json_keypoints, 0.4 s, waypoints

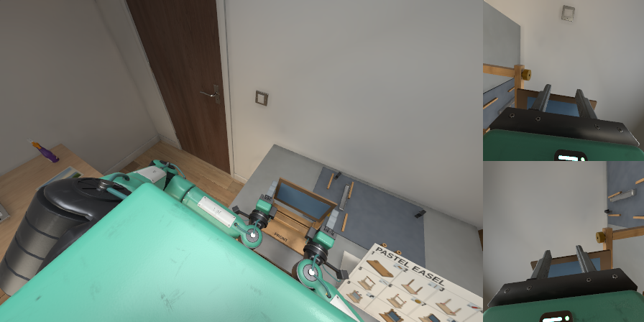R 487 -94 344, 100 -8 2, 2 0 -100, 50. L 486 125 344, 100 7 2, -2 0 100, 50. Base. Head 32 50. Camera 120 41 934, 54 34 -77, 53 -85 0
{"right": {"points": [367.3, -84.4, 341.2, 486.1, -93.7, 378.9, 487.7, -93.5, 308.7]}, "left": {"points": [366.5, 116.6, 341.8, 485.5, 124.9, 379.2, 486.8, 125.1, 308.9]}, "base": [0.0, 0.0, 0.000], "head": [0.561, 0.872]}

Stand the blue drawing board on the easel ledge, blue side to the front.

{"right": {"points": [375.5, -82.2, 265.9, 495.9, -88.5, 298.9, 494.8, -88.1, 228.7]}, "left": {"points": [371.7, 111.2, 266.6, 492.3, 116.3, 299.1, 490.7, 116.8, 229.0]}, "base": [-0.5, 0.5, 0.000]}
